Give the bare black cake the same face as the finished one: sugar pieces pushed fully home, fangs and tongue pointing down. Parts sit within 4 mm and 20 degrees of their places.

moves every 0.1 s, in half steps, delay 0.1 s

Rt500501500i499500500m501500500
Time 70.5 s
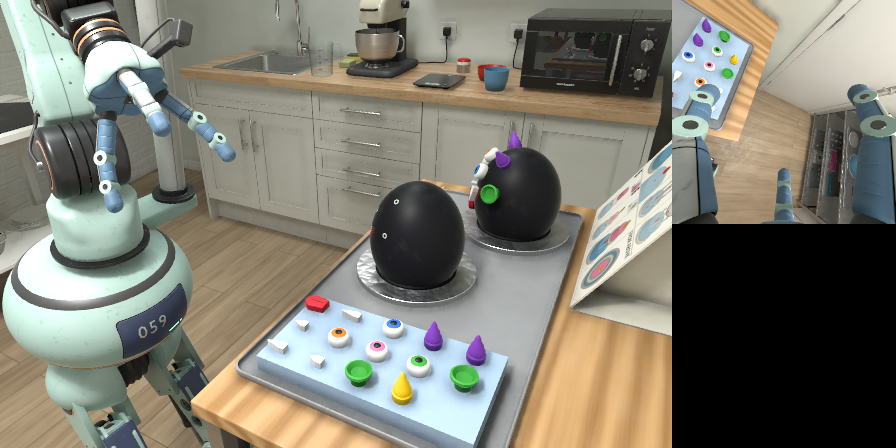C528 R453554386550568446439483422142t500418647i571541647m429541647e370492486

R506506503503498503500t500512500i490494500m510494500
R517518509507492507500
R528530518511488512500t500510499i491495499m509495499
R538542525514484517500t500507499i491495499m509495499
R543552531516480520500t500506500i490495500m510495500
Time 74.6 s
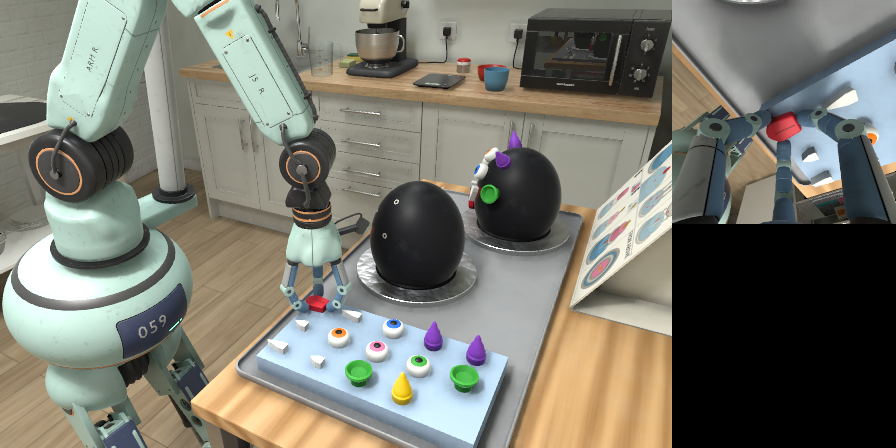C528 R489632426500600500500500400034t500475647i522512647m478512647e445497434

Rt500505498i492496497m508496497
R500500500500498500500t500516492i478488488m522487488
Rt500525486i467481477m533480477
R500492500t500527485i466480475m534480474
R500476500
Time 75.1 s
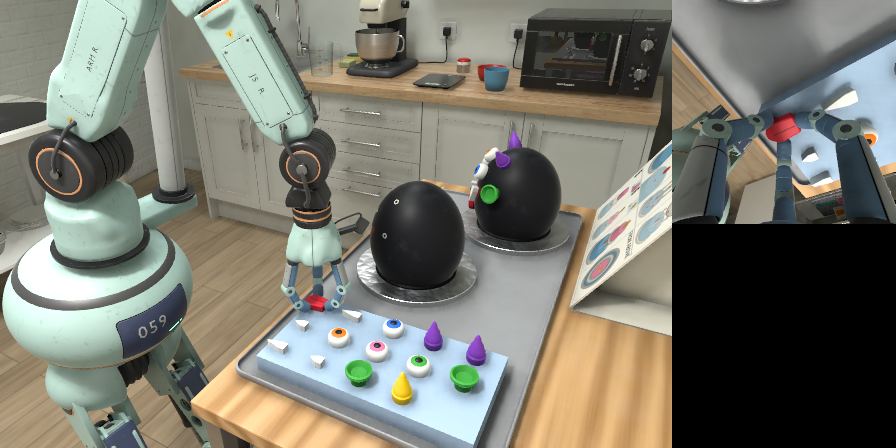C528 R489631426500600500500500400028t500478645i518511645m481511646e444496434

R500466500500500497500t500521489i474485483m528484482
R501466501502502496500t500518491i477487486m524486485
R503470506503502489500
R505476511505502482500
R512484522505504473500
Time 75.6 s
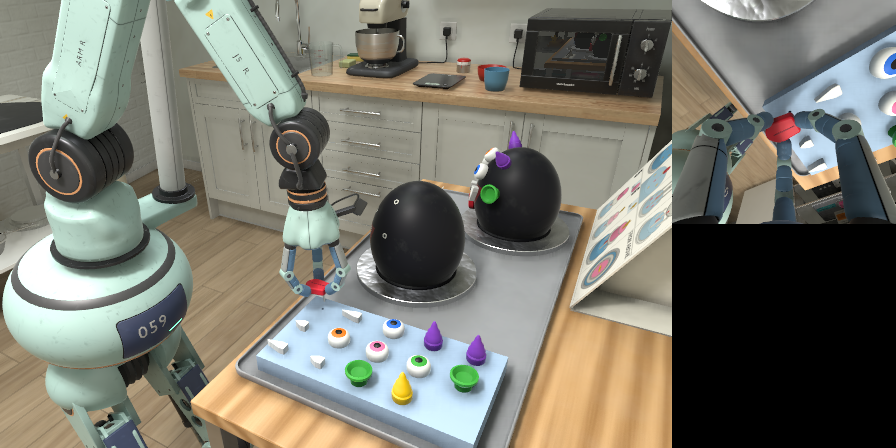C528 R490623427508600502499502400028t500478645i519510646m481511646e435491436

R519494532505506468500
R523504539502506468500
R524512540497506470500t500520490i475486484m525484484
R524516546494508473500t500523488i472485481m528482481
R526516553491508476500t500521489i474486483m527483482
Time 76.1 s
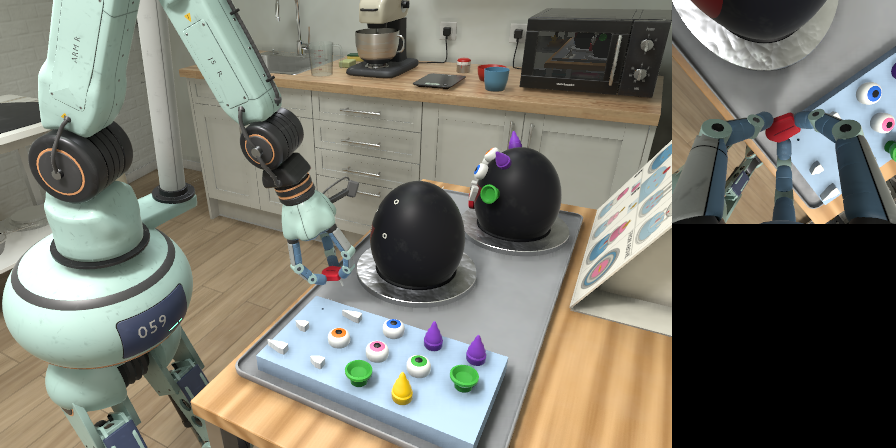C528 R497625437536593500494502400028t500478645i519510645m481511646e434490439

R524516557484510480500t500523488i472485482m528483481
R521516560479512481500t500525486i469483478m531481477
R515512563475512480500t500526485i468482477m533480476
R508506564472512477500
R498502565469510477500
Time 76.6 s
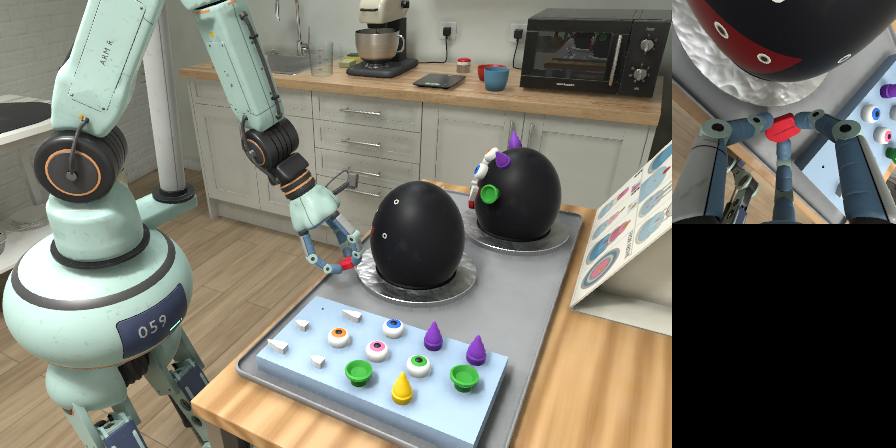C528 R502628453552582477482484403028t500478645i518511645m481511646e445495454

R493500559471508475500
R492498555472504474500
R493498551472502474500
R493498548474500472500
R493500545474498470500
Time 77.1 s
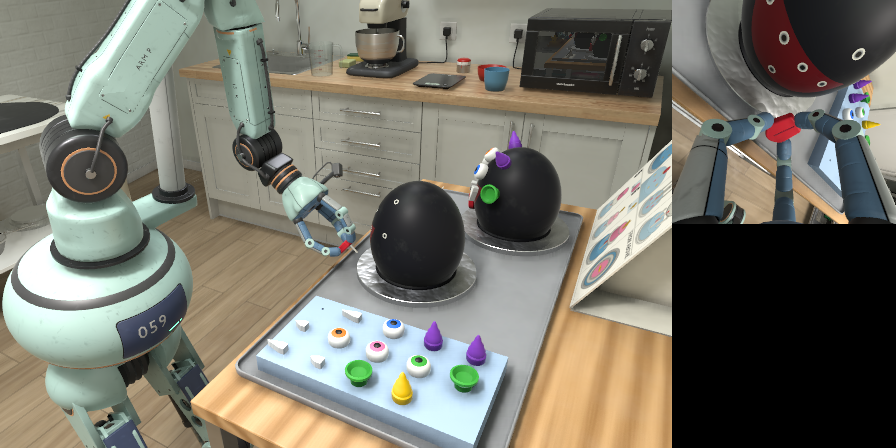C528 R501627467568559456472465410028t500478645i518511645m481511646e452506478

R495500541474496470500
R496502537475496471500
R496504534477496470500
R498504530477496470500
R499508525477494470500
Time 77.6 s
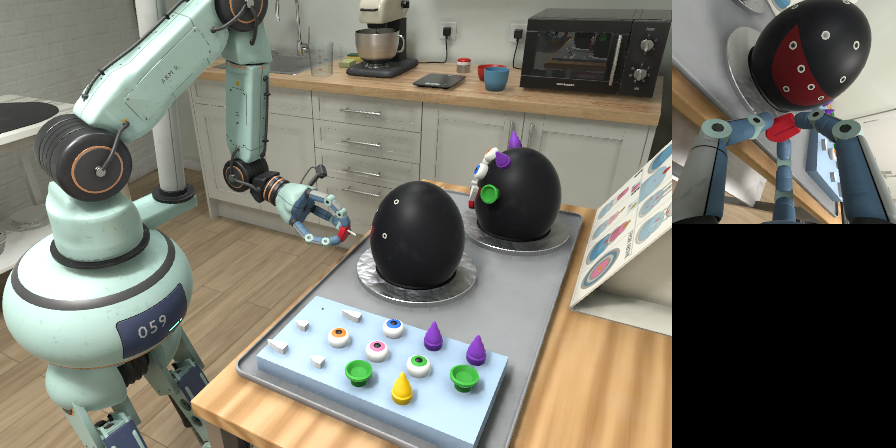C528 R500627476581526448463454419028t500478645i518511645m481511646e456525501

R502510523478494471500
R504514516481496474500
R505514509484496477500
R510514502488496481500
R514510498492498488500
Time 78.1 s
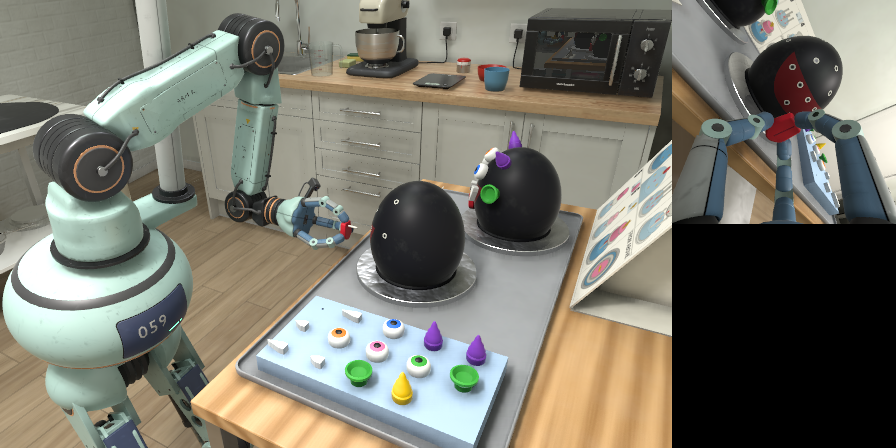C528 R502629480586498449455451426028t500478645i518511645m481511646e461546510

R517504492494498494500
R516500491
hold
R501500499
hold
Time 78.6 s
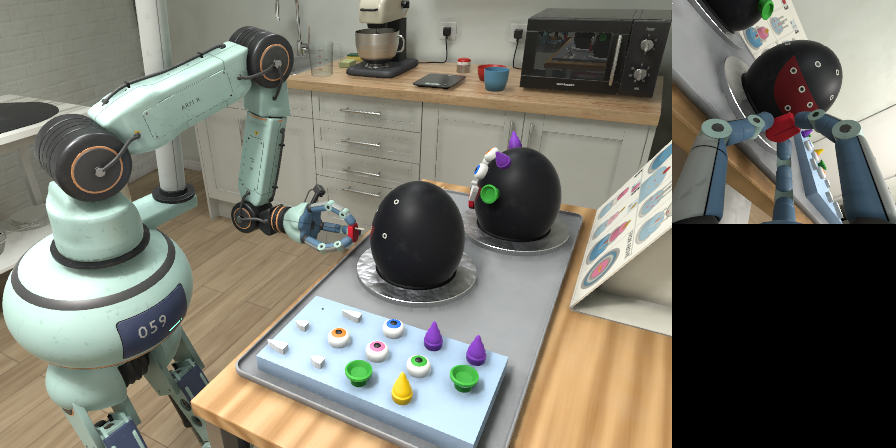C528 R505629478586494450454450427028t500478645i518511645m481511646e464548508

hold
R509502495501502501500
R514502489
R517502486501502501500
R516502488501502501500
R514500492
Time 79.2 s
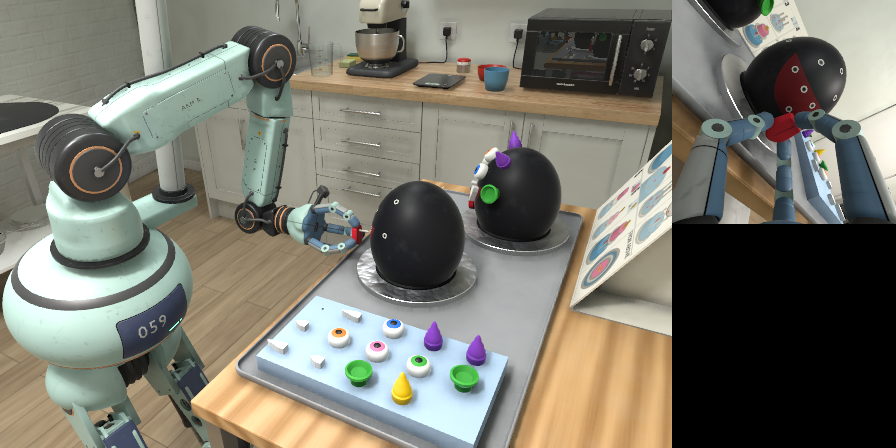C528 R508630476586496449454450427028t500478645i518511645m481511646e466548505

R510500493m532479476
R507500496
R507500496
R509498495
R509498495
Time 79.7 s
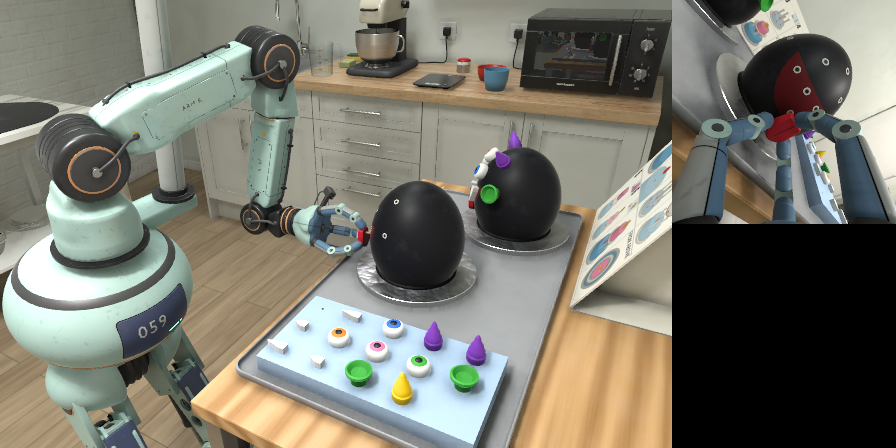C528 R510630475586496449454450427028t500478645i518511645m481511646e468547503

hold
hold
hold
R506500497
R512500492
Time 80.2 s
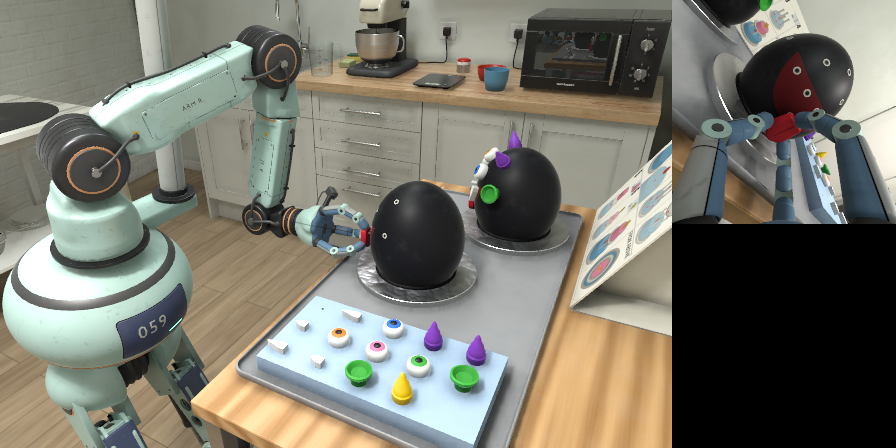C528 R512630474586496449454450427028t500478645i518511645m481511646e469547502

R514500492
R514500492
R512500492
R510500493
R512500492
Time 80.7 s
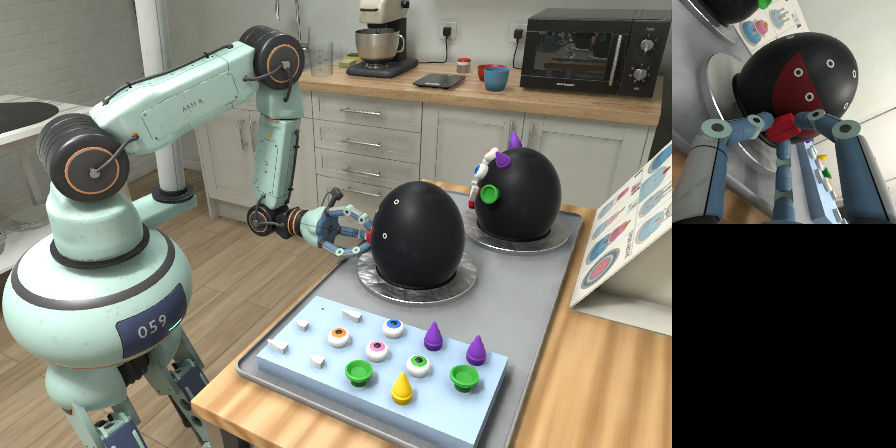C528 R514630472586496449454450427027t500478645i518510645m480511646e470547499

R512500492
hold
Ri469483479
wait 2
R507502496
R503502497
R499502499
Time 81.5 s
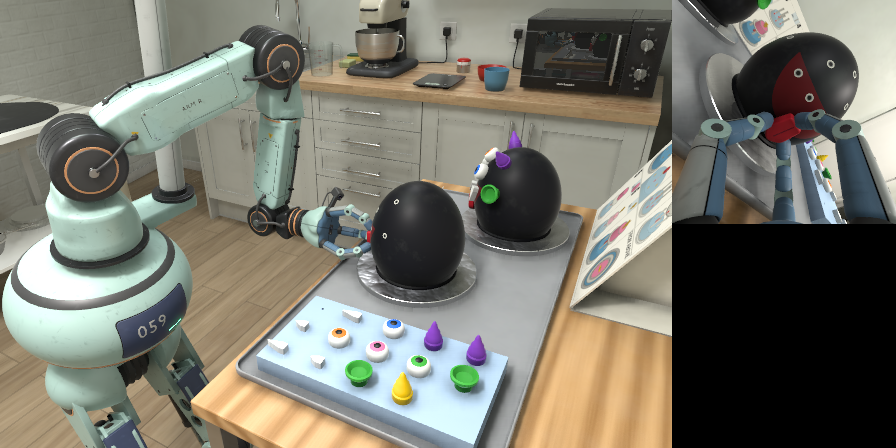C528 R514629472586496449454450427028t500478645i518510645m480511646e470547499

R496502501
R496502501
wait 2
Rt500514494i483490491m518488490
Rt500499500i499500500m501500500
Rt500498500i502501500m498501500
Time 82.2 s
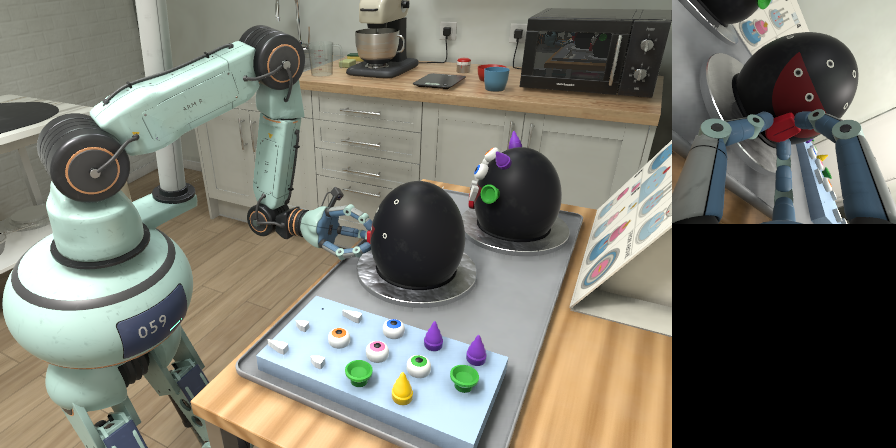C528 R514629473586496449453450427030t500477646i519511646m480511646e470547500

Rt500497500i503502500m497502500
Rt500494500i506504500m494503500
Rt500492500i507504500m493504500
Rt500495500m495503500
Rt500498500
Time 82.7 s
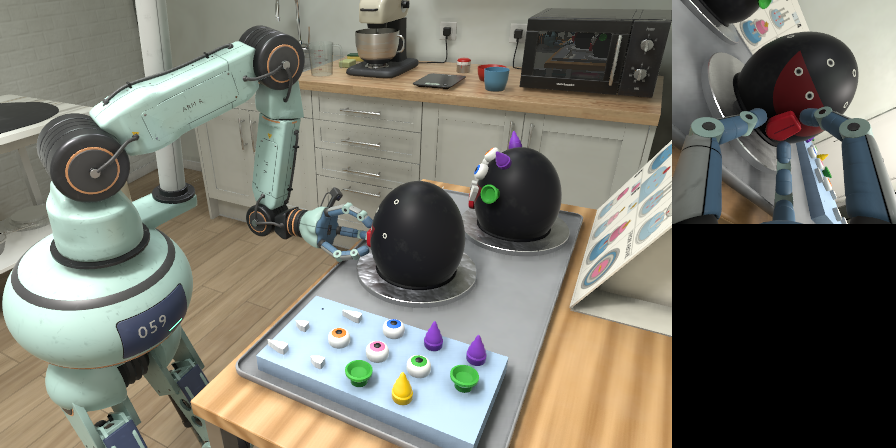C528 R514630473586496449454450427047t500468646i527515646m473515646e470547500

R491500505t500500501i501501501
R477500514
R470496518503502506500
R471488513508504512500
R476482504515504519500
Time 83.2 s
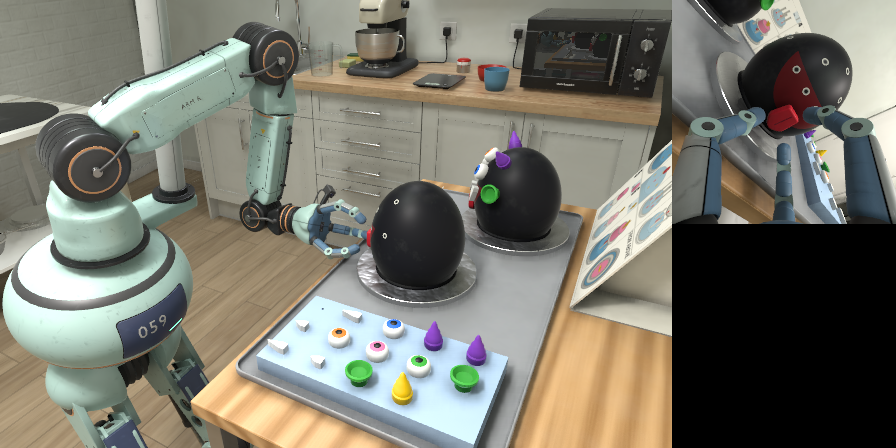C528 R508629476585501448455450426049t500468647i528516647m472516646e465543504

R477482497518504525500
R479484490521506527500
R482490481522508529500
R485494473522508529500
R488496464522508529500
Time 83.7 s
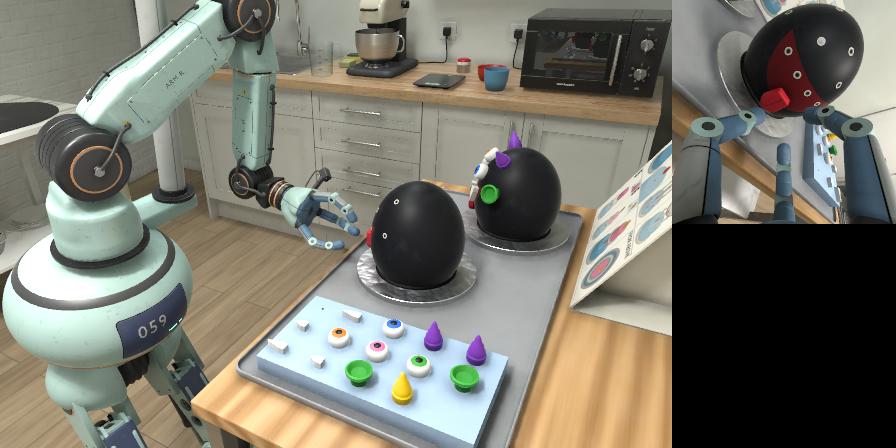C528 R502626472578532447463455419049t500468647i528516647m472516646e457521495

R493498460522506529500
R495500457523506527500
R500500453525506529500
R504502449526504528500
R510502446526500525500
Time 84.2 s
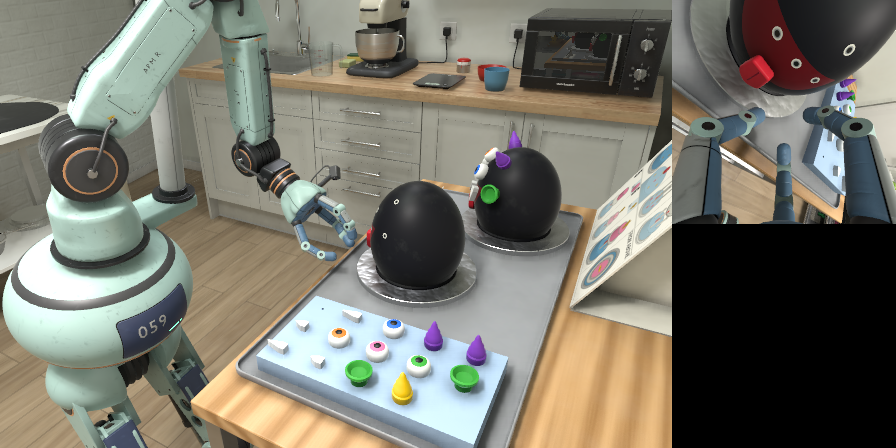C528 R501627460564562454470466411049t500468647i528516647m472516646e452504473

R513500444526498525500
R513498441528496523500
R511494439531492521500
R509490437531488518500
R507484432531486518500
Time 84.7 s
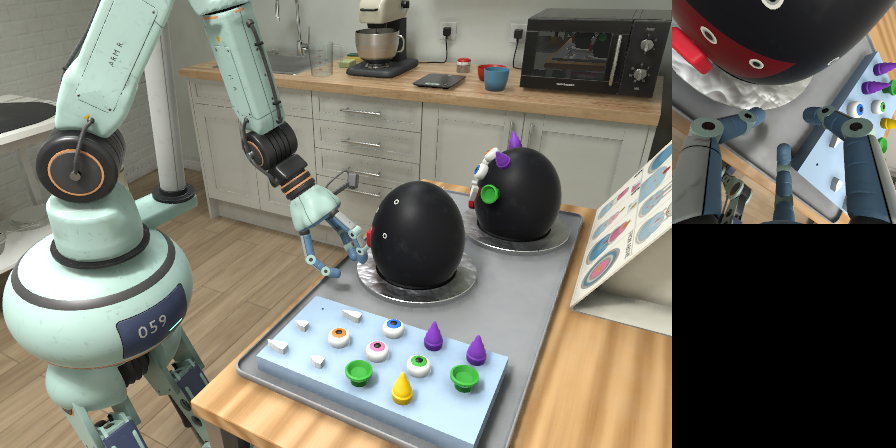C528 R504627445551583478481486403049t500468647i528516647m472516646e443494449

R506482436525486518500
R501486446518490516500
R502488459515492513500
R507486461515490516500
R506484451512490524500
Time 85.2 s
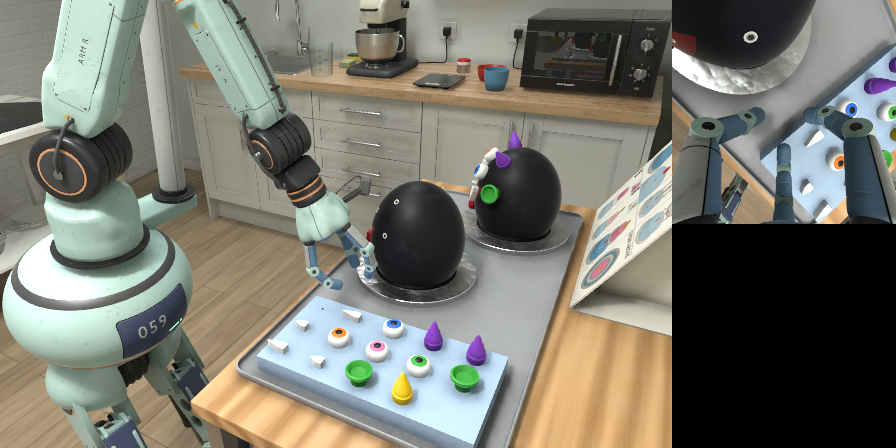C528 R505622432539592499493502400049t500468647i528516647m472516646e436491437

R504484441508490531500
R503488442501492535500
R505492453498494535500
R505498468496496531500
R505504479497496525500
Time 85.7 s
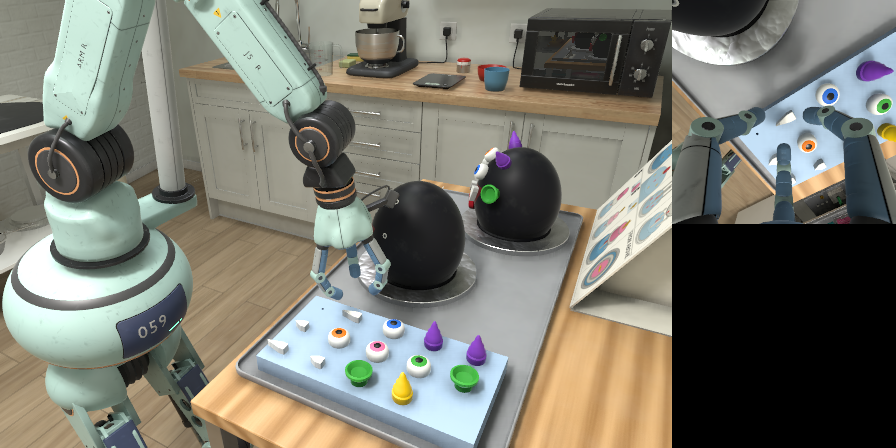C528 R505619419513599503499503400049t500468647i528516647m472516646e440494433

R503512489495498518500
R503518494495500513500
R501520499
R500518500
R499510501
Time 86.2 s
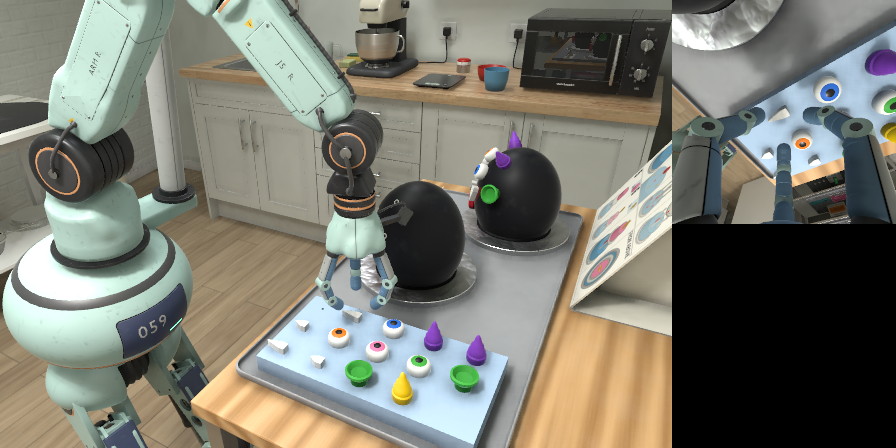C528 R505624416500600500500500400049t500468647i528516647m472516646e448499431

hold
hold
R501502501t500501500i498499500
R503512500t500512500i489493500m510495501
R503522500t500512500
R500528500t500508500i495497500m510494500
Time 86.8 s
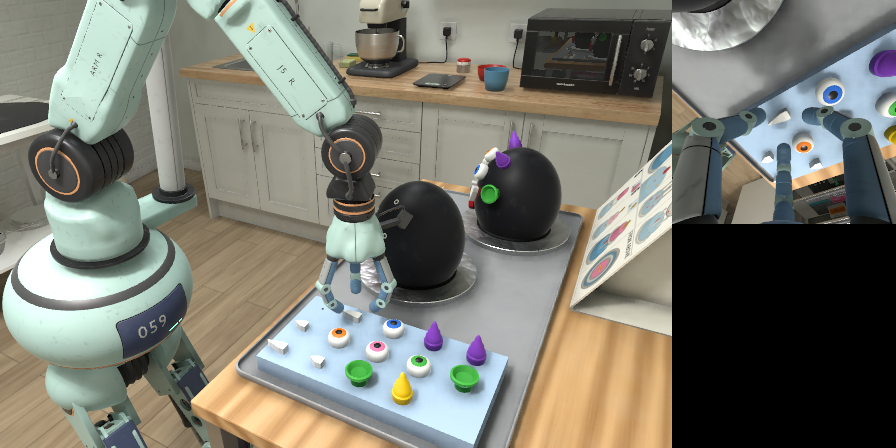C528 R506626416500600500500500400038t500474647i523513647m476514647e450501430

R500528500t500504499i496498499
R500522500t500506498i492495497m508495497
R500514500t500501500i498499500m501499500
R500508500t500505498i493496497m508496497
Rt500498501i502501501m498501501
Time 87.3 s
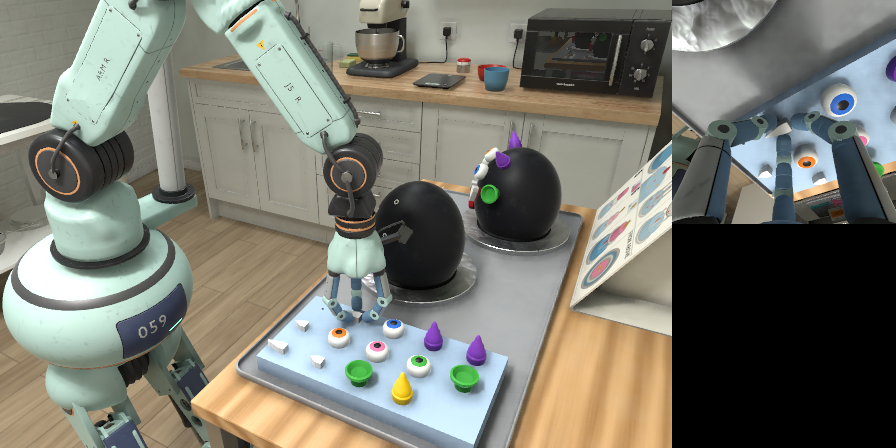C528 R506632416500600500500500400019t500482646i515508646m485508646e453503430

R500500500
Rm496502501
hold
Rt500505500i496498500m504498500
Rt500505500m504498500
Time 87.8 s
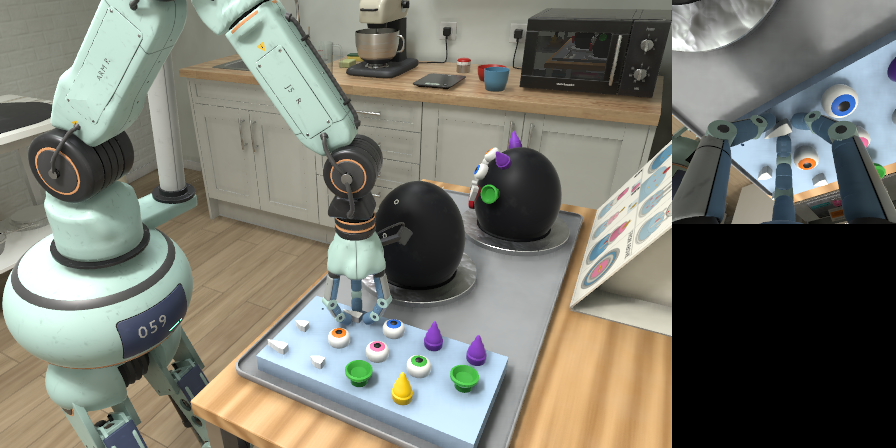C528 R506632416500600500500500400021t500482647i516509647m484509646e453503430

Rt500505500m504498500
Rt500505500i496498500m504498500
Rt500501500i498499500m500500499
Rt500510495i487492492m514492492
Rt500520488i475485481m526485481
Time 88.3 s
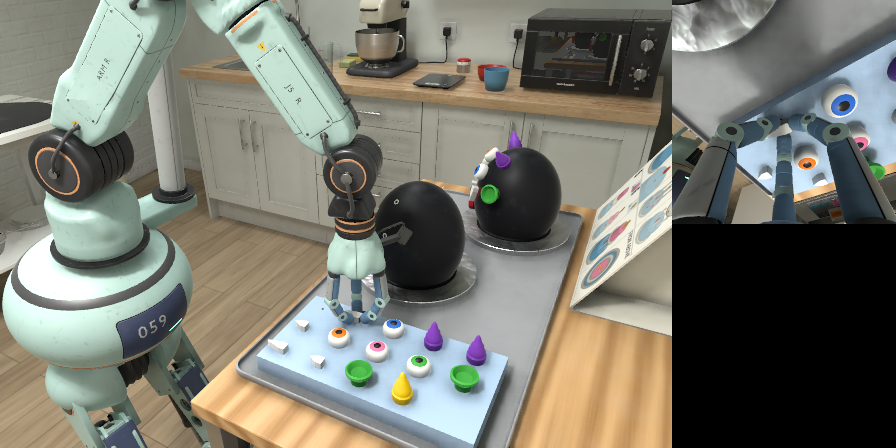C528 R506632416500600500500500400012t500487647i511507647m487508646e453503430

Rt500522486i474485479m527484479
R500498500t500519488i477487483m524486483
R500484500
R500470500t500518489
R499466501500500497500m523485483
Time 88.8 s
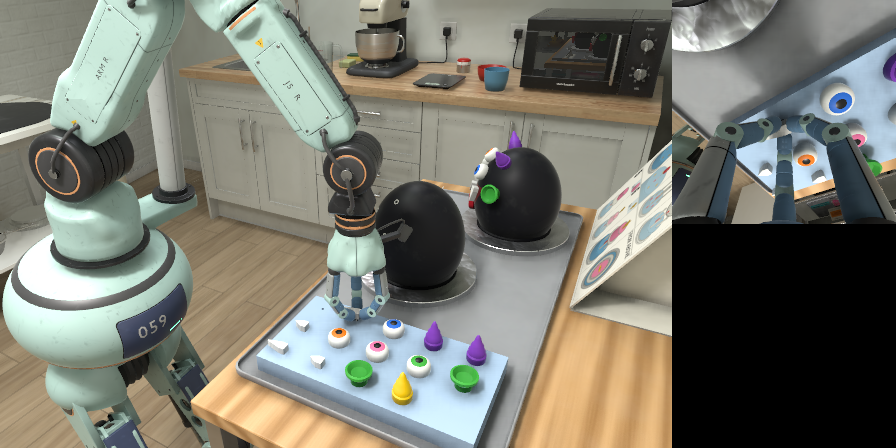C528 R506628416500600500500500400009t500488645i510506645m489507645e451501430

R500468503502500493500
R497474508503502486500
R495480515505502482500
R494484528505504473500
R493488539504506466500
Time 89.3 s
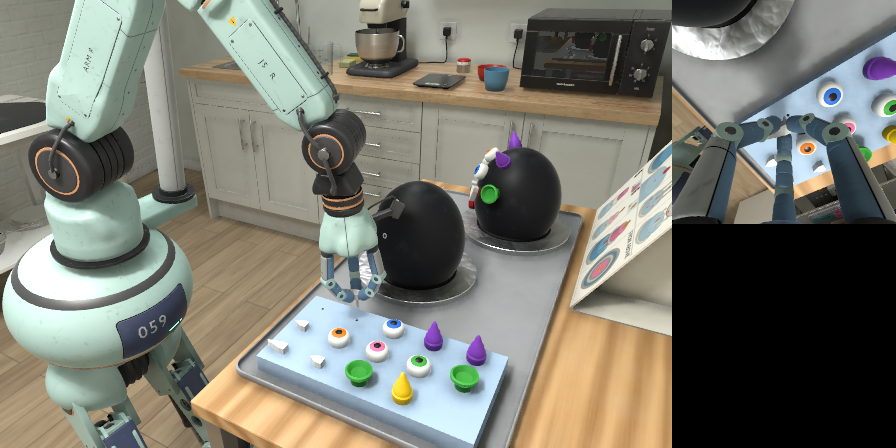C528 R505622420516599503498503400009t500488646i510506645m489507645e441495432

R493496551501508466500
R493502556497510467500
R494504549494508476500
R499502545493506481500
R500502541493506484500
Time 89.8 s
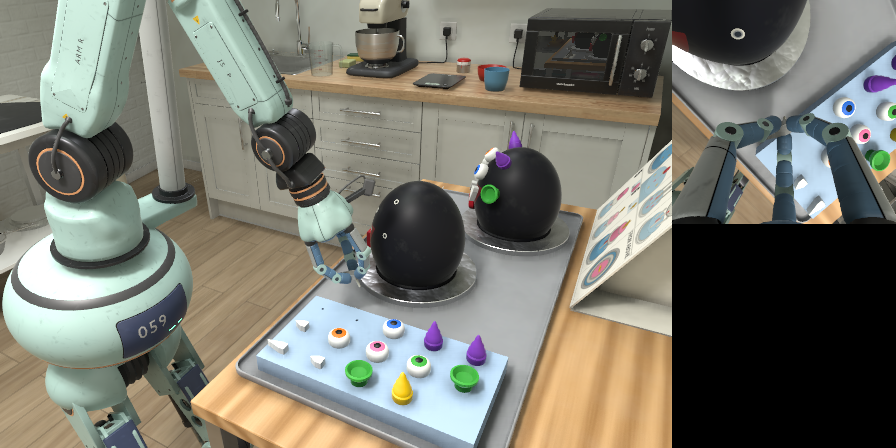C528 R504622433541591498491501400009t500488646i510506645m489507645e435491438

R498502538492508488500i477488484
R497500555488512487500
R497498575481516483500
R494494583476518481500
R489490582472518482500
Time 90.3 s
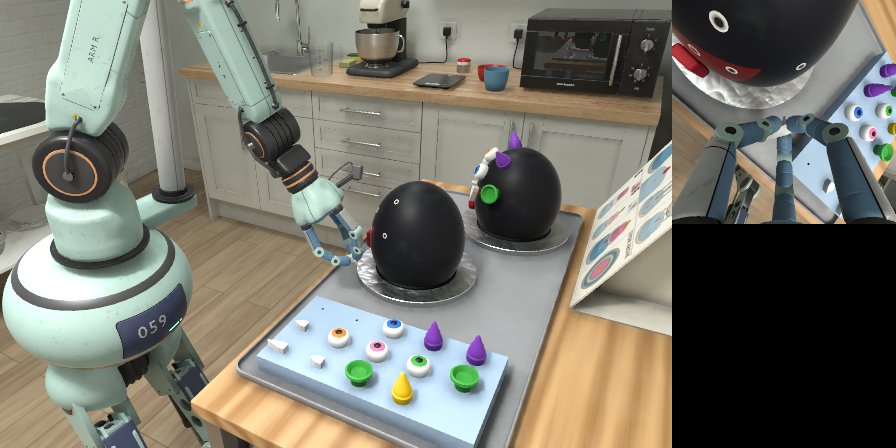C528 R504622449552583479479489403009t500488646i510506645m489507645e438491450

R489488579471518484500
R492486576472518482500t500519488i476488483m523484482
R500486575472516482500t500518489i477489484m522484483
R507486574471516484500t500519488i477488483m523484482
R514488572471516484500t500518489i478488484m523484483
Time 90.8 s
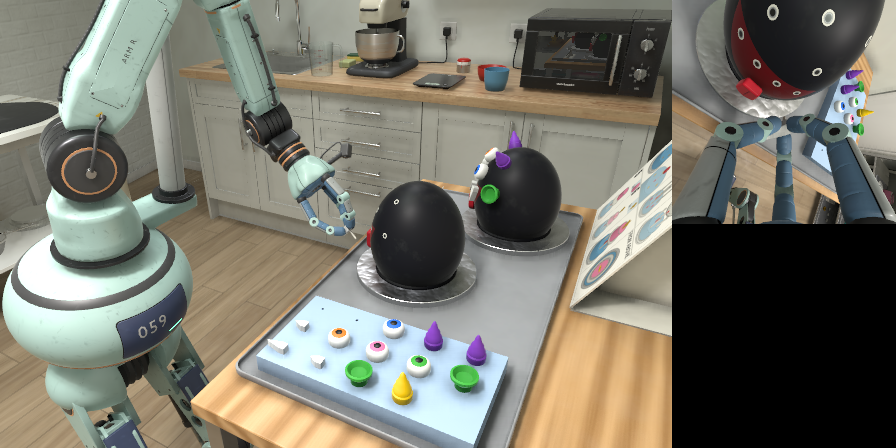C528 R503617469558564450460469414009t500488645i510506645m489507645e444499474

R519492570472516482500t500520488i475487482m525483481
R525494567472516482500t500518489i478488484m523484483
R528498562472518482500t500520488i475487482m525483481
R532500557472518482500t500519488i477488483m524484482
R534502550474516484500t500522486i474486480m527482478
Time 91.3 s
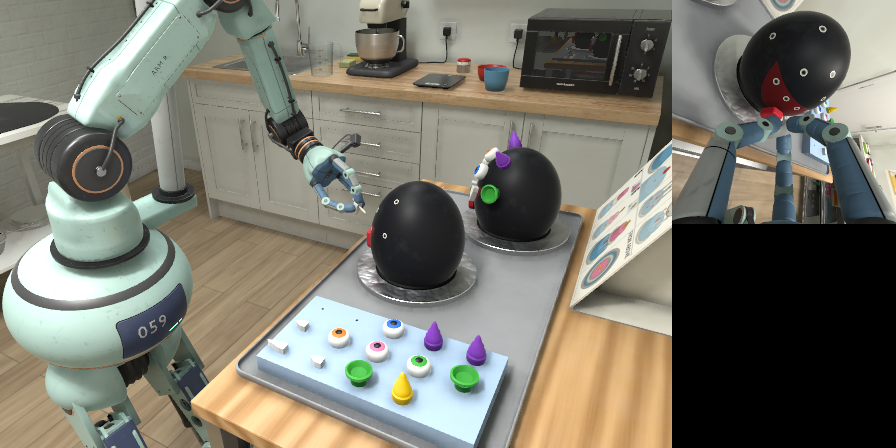C528 R510615486556539426441456432009t500488645i510506645m488507645e452517497

R530502538476514487500t500524484i471484477m529481475
R525504523478512488500t500526482i469483474m531480472
R522504512482510490500
R518504499487506493500t500525483i471484475m531480473
R516504491493502496500t500520488i477487483m525483481
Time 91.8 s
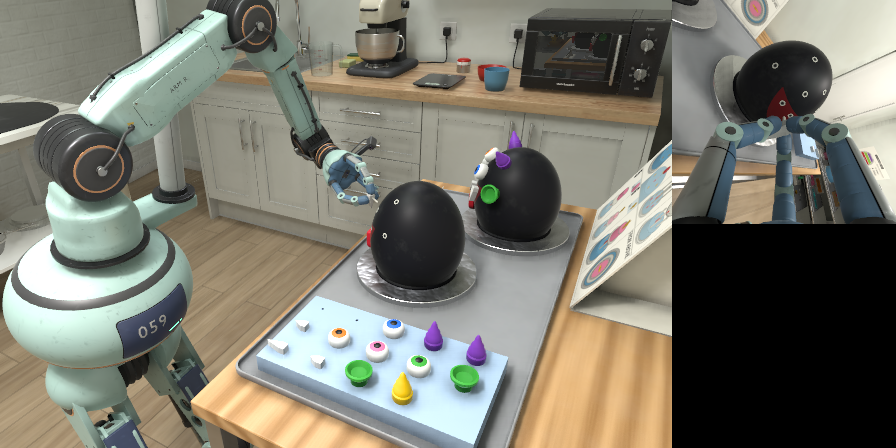C528 R516616492549519415430451448008t500488645i509506645m489507645e458533505

R512504486t500518490i479489485m523484483
R506504489
hold
hold
R504500496500500503500
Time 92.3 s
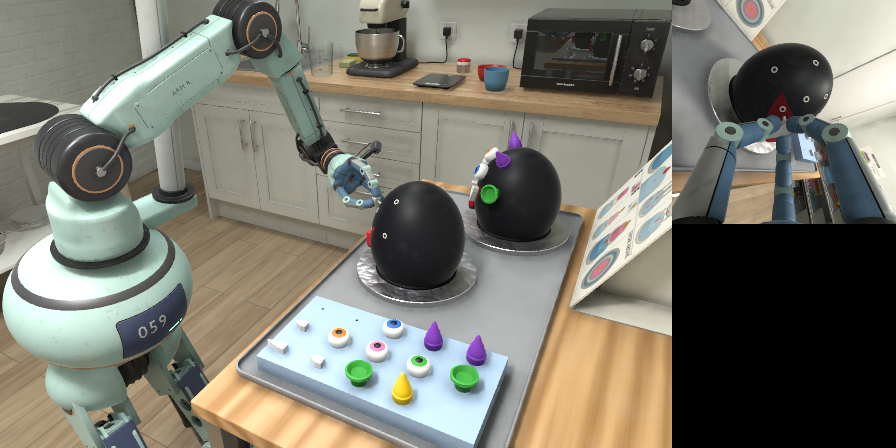C528 R518616490550518415429451449009t500488646i509506645m488506646e459534505

R509502489501498504500
R510504488
R507504487
R506504489500500503500
R506502492
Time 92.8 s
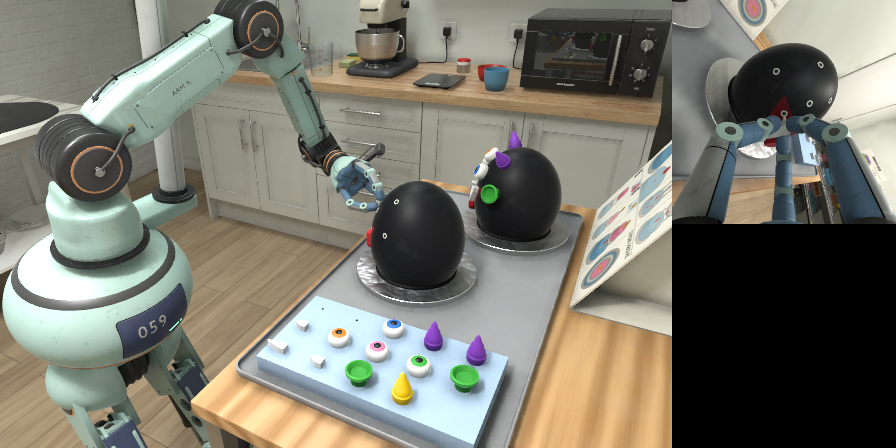C528 R520617487550519415431450448009t500488646i509506645m488506646e461533502

R506502492500500500500
R506502489
R507502487
R509502486
R509504483
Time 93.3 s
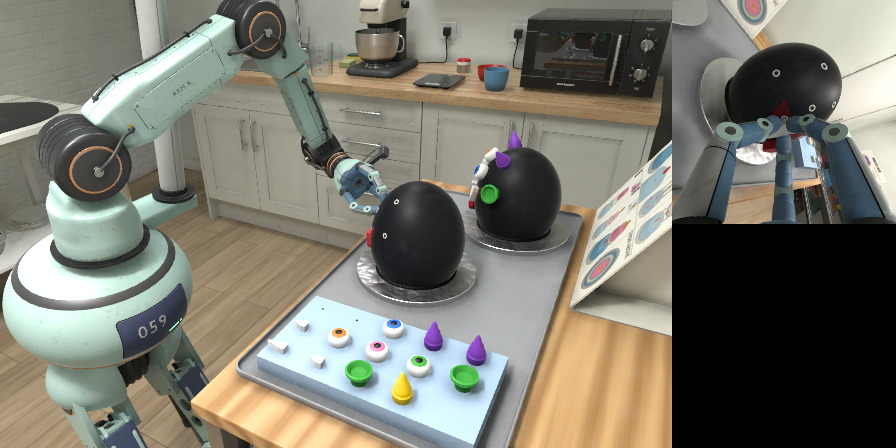C528 R522618484550519415431450448009t500488646i509506645m488506646e462533501

R509504483
R507504487
R506504489t499520488i478487484m525484481
R506504489t499523485i475485480m528482477
R507504487t499525483i472484477m530481474
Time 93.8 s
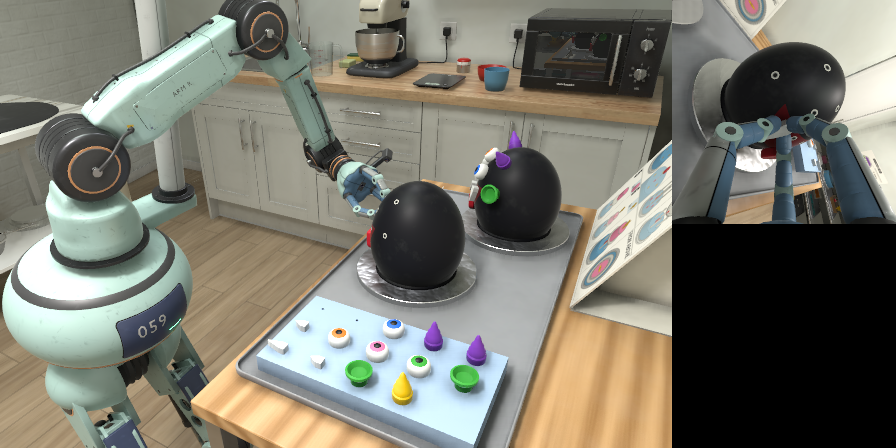C528 R523618482550519416431450448008t500488645i510506645m489506645e463533499

R507504487t499526482i470483475m531480472
Rt499526483
Rt499525483m531479473
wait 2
R503504494
R500502497
R499502501
R497500506
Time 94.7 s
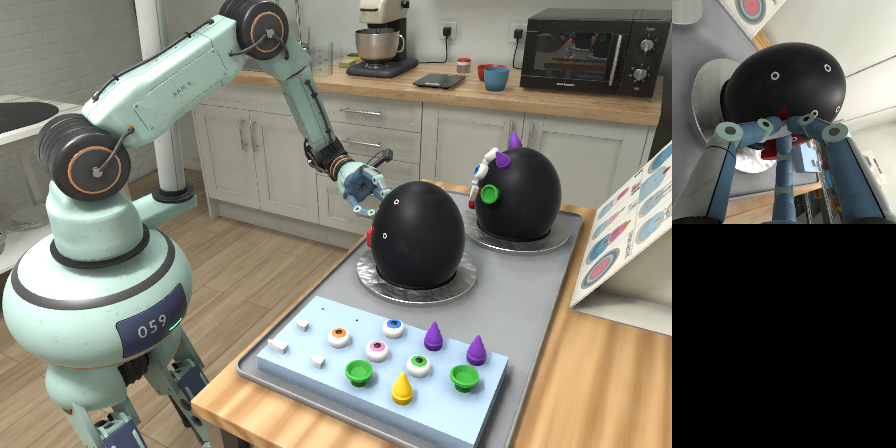C528 R523618481550519415431450448008t500488645i509506645m489507645e463533499

hold
hold
Rt500514493i484491490m517488489
Rt500499500i499500500m501500500
Rt500498500i502501500m498501500
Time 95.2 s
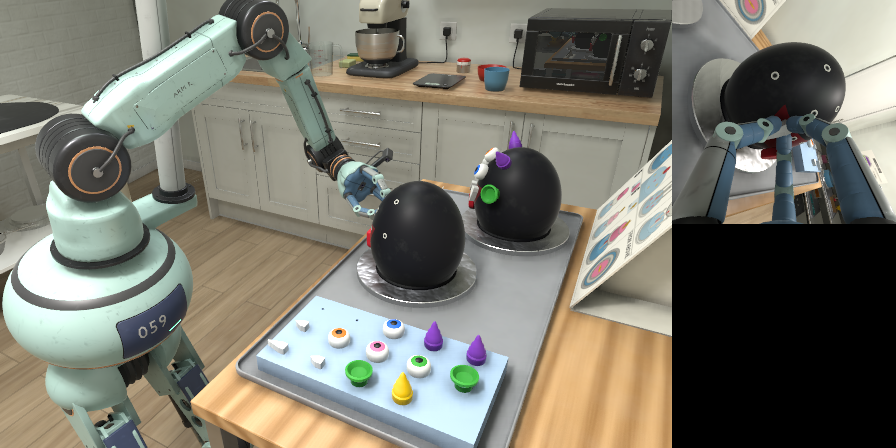C528 R523618482550519415431450448010t500487646i510506646m488507646e463533500

Rt500497499i502501499m498501499
hold
hold
R493498510
R484494524
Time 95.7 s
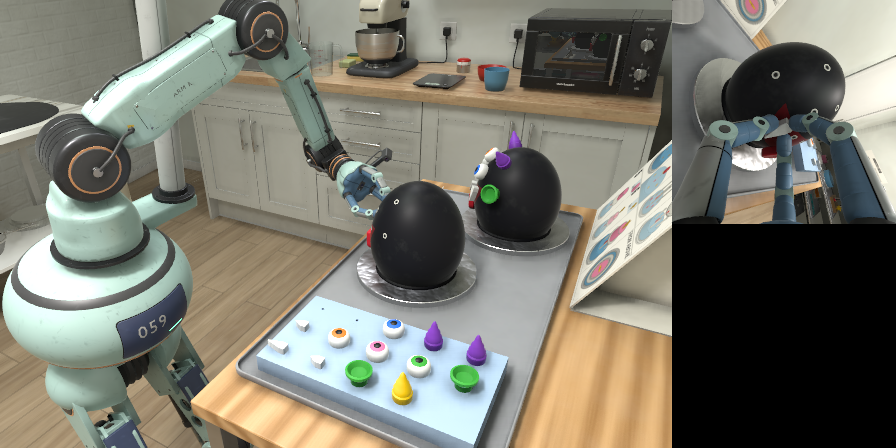C528 R522618483550519415431450448015t500484645i513508645m486508645e463533500

R475490526506496503500i501501500
R466486516514490506500t500498501i503501501m498501501
R458480499522486509500i503502501
R452476479528484512500t500497501i503501501
R453476456529484513500t500498501i502501501
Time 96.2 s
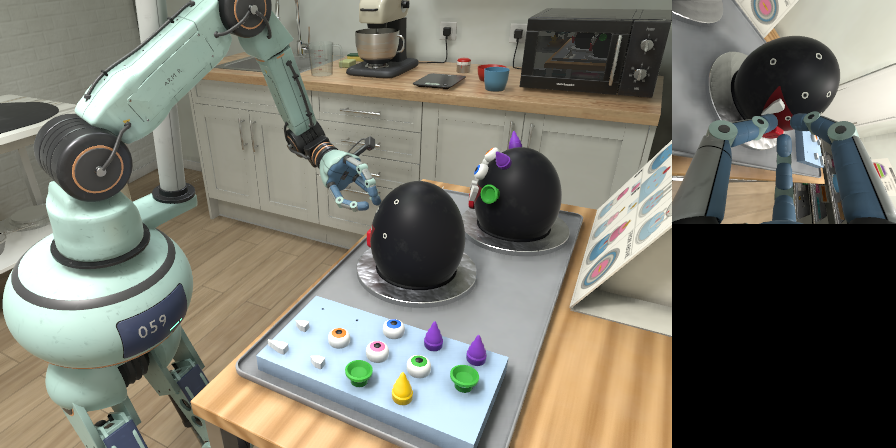C528 R513614485557535425440455434019t500482646i515509646m485509646e454518496

R459478437531484515500
R468480420531484515500
R475484407531486515500
R484488399531486515500
R496492394534484515500
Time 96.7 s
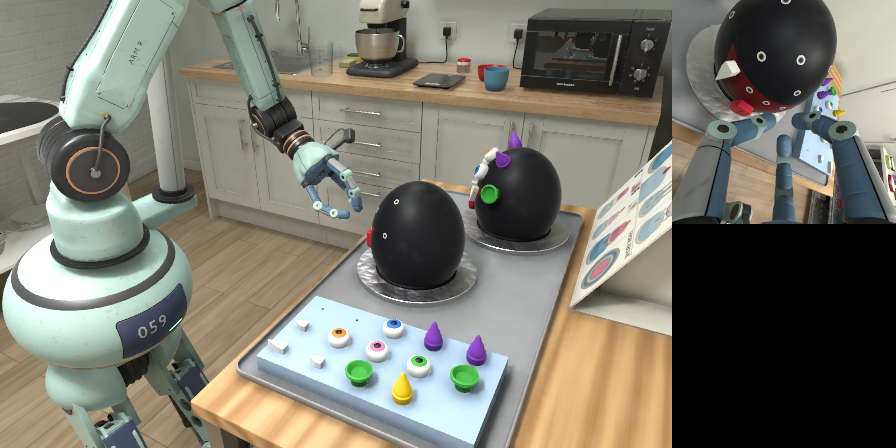C528 R505610463560561448457470415021t500481646i516509646m484509646e441495468

R508498390532484514500
R523506393531486512500
R535510395531486512500
R545510396528484512500
R543510409522486512500
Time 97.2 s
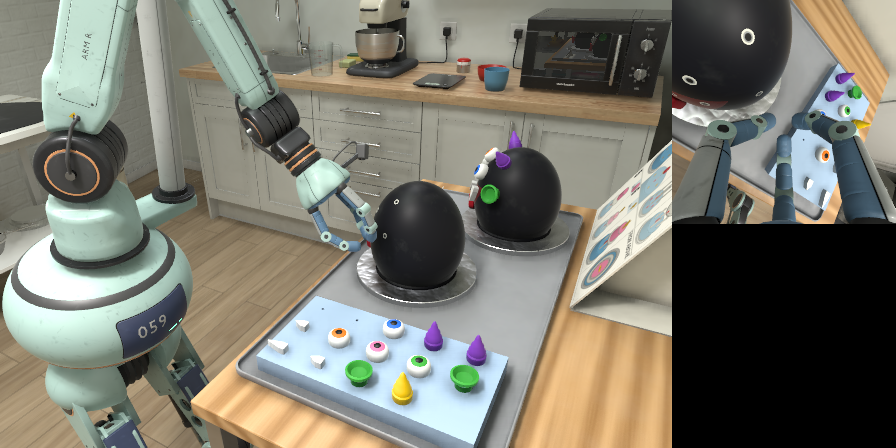C528 R512612435558579478474493404021t500481646i516509646m484509646e432489444

R540508426518490513500
R538504439514492512500
R541502444512492510500
R540502449511494512500
R541500447509496516500
